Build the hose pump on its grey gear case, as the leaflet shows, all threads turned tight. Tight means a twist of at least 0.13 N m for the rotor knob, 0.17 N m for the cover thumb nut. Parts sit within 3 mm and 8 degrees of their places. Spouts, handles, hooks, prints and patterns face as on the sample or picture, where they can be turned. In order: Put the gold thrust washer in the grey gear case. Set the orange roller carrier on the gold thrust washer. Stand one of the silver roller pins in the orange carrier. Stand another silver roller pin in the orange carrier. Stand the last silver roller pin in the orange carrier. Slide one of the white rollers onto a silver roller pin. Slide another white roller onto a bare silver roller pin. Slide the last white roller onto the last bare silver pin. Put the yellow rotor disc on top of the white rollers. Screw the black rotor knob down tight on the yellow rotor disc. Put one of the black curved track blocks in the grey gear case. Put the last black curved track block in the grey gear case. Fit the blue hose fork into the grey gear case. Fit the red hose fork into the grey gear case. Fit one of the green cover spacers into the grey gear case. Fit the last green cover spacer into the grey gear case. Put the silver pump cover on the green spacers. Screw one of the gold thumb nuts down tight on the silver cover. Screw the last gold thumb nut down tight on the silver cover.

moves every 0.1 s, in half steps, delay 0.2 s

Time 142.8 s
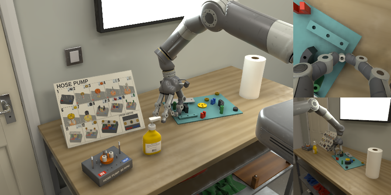C528 R532669537519596480428500430009t500482675i530616664m500515678r470615665e558545481

R484420488i500492505r500492505
R473414478i500493504m500491497r500493504
R457420464t500506498i500492504m500490496r500492504
R439434452t500507497m500488495
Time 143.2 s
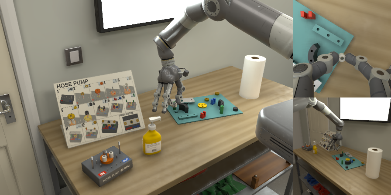C528 R530654535519596481428500430010t500482675i530606671m500515678r470606671e558536477

R429454443t500508497i500494503m500487494r500494503
R424472440t500507497i500495502m500489495r500495502e469498463
R423486436t500506498i500495502m500491496e465508464
R422496432498500501500t500504499i500498501m500493498e468512465
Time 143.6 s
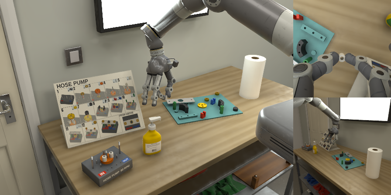C528 R516641524519596481428500430009t500482675i530598675m500515678r470598675e556528469

R423500430i500501500r500501500
R425500429
R428500424i500502499r500502499
R433500421
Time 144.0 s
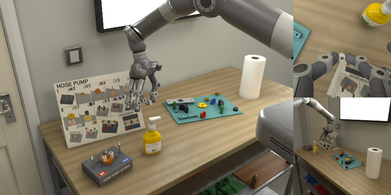C528 R498640510519596480428500430010t500482676i530596676m500515678r470596676e548530461

R436500418
R440500417
R442500414i500499500
R445498411e477506454
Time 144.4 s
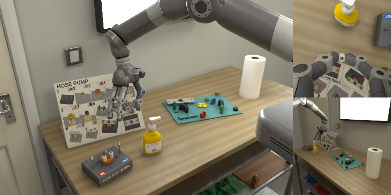C528 R483640492519596480428500430010t500482676i530597675m500515678r470597675e542532453

R451500410499500502500t500505498m500492496e479504452
R452502407i500501500m500493497
R455508409
R455514411m500492497
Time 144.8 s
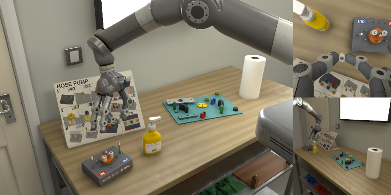C528 R471640473518596480428499431010t500482676i530596675m500515678r470597675e537534443

R462524421
R468532434t500506498i500498501m500490496r500499501
R478538456t500507497m500488495r500498501
R487538476t500504499m500493498
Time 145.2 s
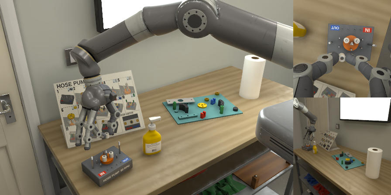C528 R461644454518596480428499431010t500482675i530597675m500515678r470597675e533537434

R495530491t500505498m500491497
R499512496t500504499m500493498
Ri500501500m500492497r500501500
Ri500501499r500502499
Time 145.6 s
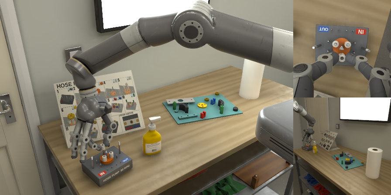C528 R458651450518596480428499431010t500482675i530596676m500515678r470595676e530544432

R500498500500502500500i500501499
hold
hold
R502502501
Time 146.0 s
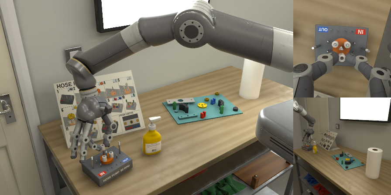C528 R458651449518596480428499431010t500482676i530597675m500515678r470597675e530543432

R503504503498500501500
R501508504
R501510502
R500510500
R500510500
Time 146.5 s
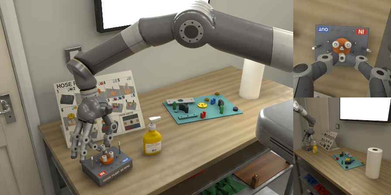C528 R459652450518596479428498431010t500482676i530597675m500515678r470597675e530544433

R500510500
R502510499
R502512499
R500512500
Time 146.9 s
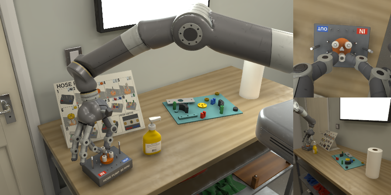C528 R459654450518596479427498431010t500482676i530597675m500515678r470597675e530546433

R501510502
R501510502
R502510499
R500508500
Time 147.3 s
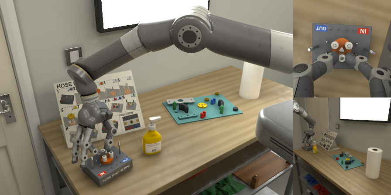C528 R459657450518596479428498431010t500482676i530597675m500515678r470597675e530547433

hold
Rt500505498
Rt500506497i500499501m500490496r500499501
Rt500507498m500489496
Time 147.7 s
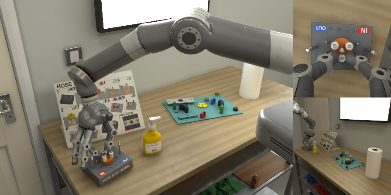C528 R459658450518596479427498431010t500482676i530597675m500515678r470597675e529548434

Rt500503499i500499500m500495498r500499500
R502500499t500499500i500500499m500501500r500500499
Rt500498500i500501499m500502500r500501499
R500500500t500497500m500503500
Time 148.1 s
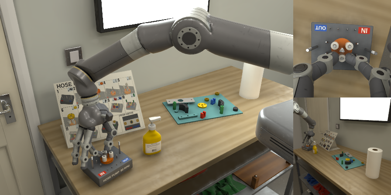C528 R459658450518596479427498431010t500482675i530596676m500515678r470596676e529548434

Rt500496500m500503500
Rt500491500i500509496m500509500r500509495
R500482500i500515492r500515492
R501458502i500516490r500516491
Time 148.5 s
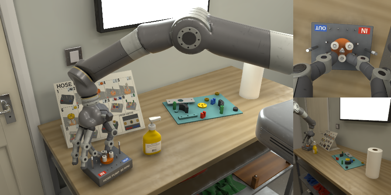C528 R459659450518596479428498431016t500479675i530597675m500518678r470597675e529548433

R505430505500504500500t500497500i500516489m500503500r500517489
R514412513498514501500i500512491r500512491e519436493
R526406528498520499500i500509493r500508493e527428501
R543414544499522496500i500505496r500503497
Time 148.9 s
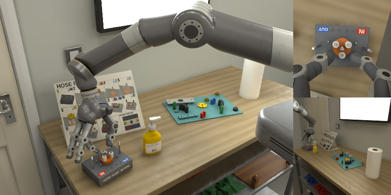C528 R459650450517596479427498432031t500472676i530615665m500526678r470616664e531542433

R556434561499524496500r500505496
R567454573498526499500r500505496
R573474578498526499500r500504496
R573486580497526497500
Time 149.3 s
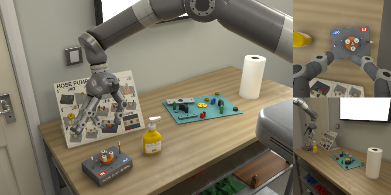C528 R468632459514596475416498445033t500471676i530624657m500527678r470621661e538526435

R574494582497528497500r500502498e530476533
R574498582498530499500r500503497e529478531
R576500581498530499500
R578500582497530497500r500504496
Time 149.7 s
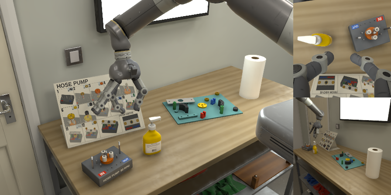C528 R484628476509595471407498464033t500471676i530624657m500527678r470621660e547516443

R576500581497530497500
R576500581499530498500r500503497
R575500579498530501500e528494536
R578500580498532499500e526500536
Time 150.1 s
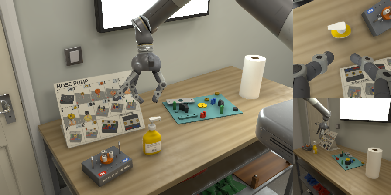C528 R501628494503594467401499487033t500471676i530624657m500527678r470621660e554513451

R576500583498532499500r500503497e527502540
R576500581498532499500
R575500579498532501500r500503497
R576500581498532501500r500503497
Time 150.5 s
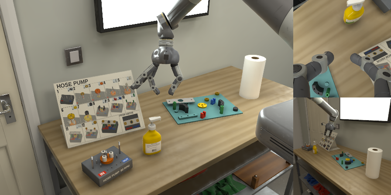C528 R518628511495594466401499511033t500471676i530624657m500527678r470620661e561512460

R576500581498530501500r500503497
R576500581498530501500r500503497e529518544
R575502579498530501500r500503497
R575504579498530501500
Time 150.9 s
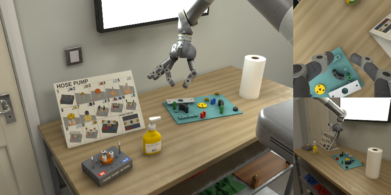C528 R535628529487593466406499535033t500471676i530624657m500527678r470618663e569514470

R575512579498530501500r500505496
R575524577498530501500
R567542571498528501500r500506495
R558560563499526502500r500505496e526558549
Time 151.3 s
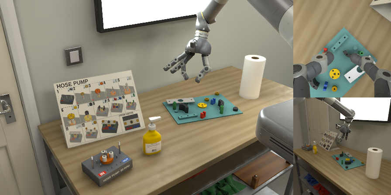C528 R552629546479592468417500556033t500471676i530624657m500527678r470616664e577520481

R547578550501526502500r500504496
R535592536500524500500
R522592521500522500500r500502498
R511586511502518501500
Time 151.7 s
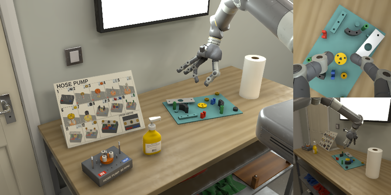C528 R565642560472592472430500572033t500471676i530624657m500527678r470622659e583532492

R503570503502514501500
R499556498502510501500
R498534499502506499500
R499514498
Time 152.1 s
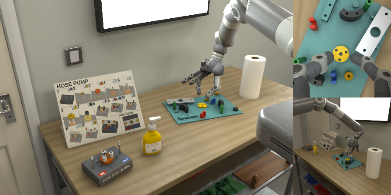C528 R569660563467591475441501581033t500471676i530624657m500527678r470625657e586544497

hold
hold
R500502500
R500512500
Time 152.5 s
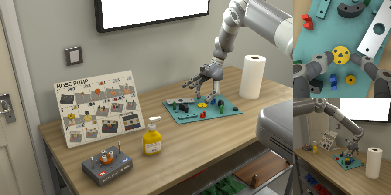C528 R569665563467591477443500582033t500471676i530624657m500527678r470625657e585546498

R500524500
R501526502e497522505
R500522500e495520503
R500512500
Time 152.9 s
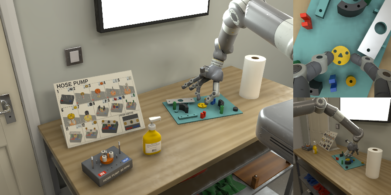C528 R569667563467592477443500582033t500471676i530624657m500527678r470625657e586547498

hold
hold
hold
Rt500504500m500496500
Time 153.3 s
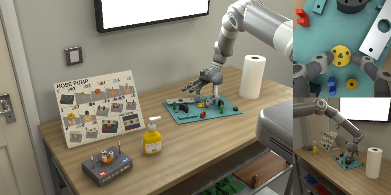C528 R569670563467592477443500582033t500471676i530624657m500527678r470625657e585550499

hold
Rt500504500m500495500
Rt500504500m500495500
Rt500504500m500495500
Rt500504500m500501500
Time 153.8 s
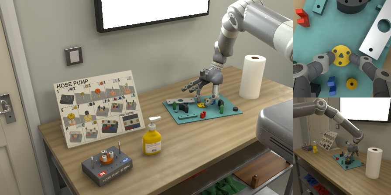C528 R569670563467592477443500582026t500474676i530624657m500523678r470625657e585550499

Rt500502499m500496498
Rt500507498i500495504m500488496r500495504
Rt500511496i500493506m500480493r500493506
Rt500513495i500492506m500478492r500492506
Rt500509497i500492506m500485495r500492506
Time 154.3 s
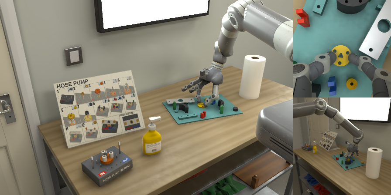C528 R569670563467592477443500582023t500476676i530624657m500522678r470624657e585550499

Rt500505498i500492506m500490497r500492506
Rt500507498i500492505m500488496r500492505
Rt500508497i500492505m500486495r500492505
Rt500510496i500492505m500484494r500492505
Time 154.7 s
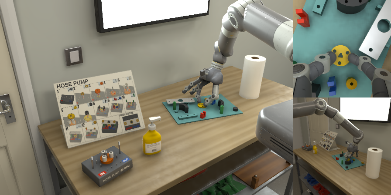C528 R569670563467592477443500582023t500476676i530613666m500522678r470613666e585550499

R499498498t500507497i500492505m500487495r500492505
R499486498t500505498i500492505m500490497r500492505
R500468500i500493503r500492504
R501450502501502502500i500496502
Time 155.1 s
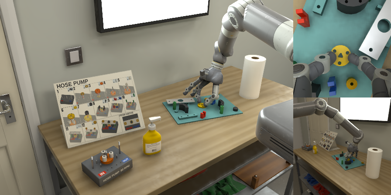C528 R569670563467592477443500582023t500476676i530603672m500522678r470604672e585550499

R500438500i500498501
R499424498500502500500i500498501r500498501
R497412495498502499500
R489400489498502499500t500507498m500489496e490440470
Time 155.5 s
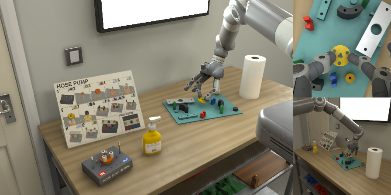C528 R569660563466591478444499583023t500476676i530597676m500521678r470596676e585542497

R482398480500502500500t500508497m500487495e485432461
R470404465500504500500t500509497m500485495
R457416449t500511497m500483494
R443434437498504501500t500512496m500481493
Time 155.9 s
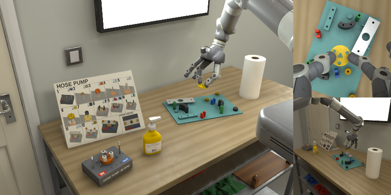C528 R566639561466591479446499584023t500476676i530595676m500521678r470595676e583528490

R435454427498504501500t500513495m500479491
R431474421498504499500e465454433
R430486417t500509497i500499500m500485495r500499500e464464435
R426496418498504501500t500506498m500491497
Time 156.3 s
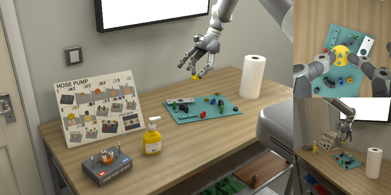C528 R555624548465591480449499586023t500475676i530595676m500521678r470595676e579512476

R428498418500504500500
R429500415500504500500
R428500416500504500500t500507498m500488496r500501500
R428500418498504501500m500490496e477482440
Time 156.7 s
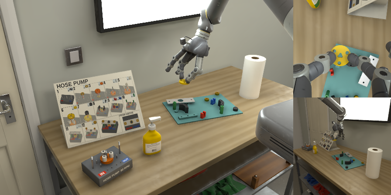C528 R540623532464591480451500587023t500475676i530594677m500521678r470594677e572504462

R428498418498504501500t500508497m500487495
R428500416500504500500t500507498m500490496
R428500416500504500500t500508497m500488495
R428500416500504500500t500509497m500485495
